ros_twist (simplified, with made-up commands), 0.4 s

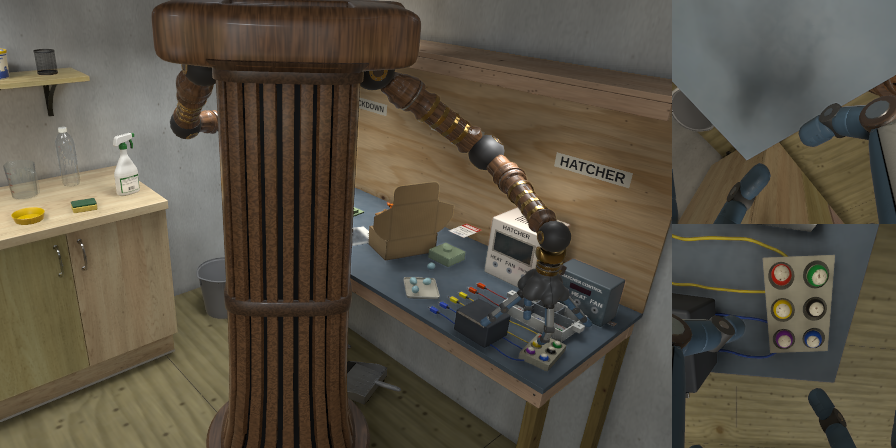R -309 -689 945, 0 0 -100, -100 4 0, 96, tips 0 -64 179, 146 0 158, 0 51 179, -144 0 159. L 729 88 1019, 0 -1 -100, -67 -74 1, 46, tips 0 32 163, 144 0 159, 0 -33 163, -146 0 157. Base. Camera -1605 -21 1858, 91 -7 -42, -6 -100 3

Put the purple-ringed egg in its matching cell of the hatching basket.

right_twist: {linear: {x: 0.000, y: 0.001, z: -0.009}, angular: {x: 0.00, y: 0.00, z: 0.00}}
right_gripper: {position: 0.058}
right_thumb: {thumb_x: 0.000, thumb_y: 0.041, thumb_z: -0.009}
right_index: {index_x: 0.000, index_y: 0.000, index_z: 0.000}
right_middle: {middle_x: 0.000, middle_y: -0.037, middle_z: -0.039}
right_ring: {ring_x: 0.000, ring_y: 0.000, ring_z: 0.000}
left_twist: {linear: {x: 0.000, y: 0.000, z: 0.000}, angular: {x: 0.00, y: 0.00, z: 0.00}}
left_gripper: {position: 0.046}
left_thumb: {thumb_x: 0.000, thumb_y: 0.000, thumb_z: 0.000}
left_index: {index_x: 0.000, index_y: 0.000, index_z: 0.000}
left_middle: {middle_x: 0.000, middle_y: 0.000, middle_z: 0.000}
left_ring: {ring_x: 0.000, ring_y: 0.000, ring_z: 0.000}
cmd_vel: {linear: {x: 0.000, y: 0.000}, angular: {z: 0.000}}
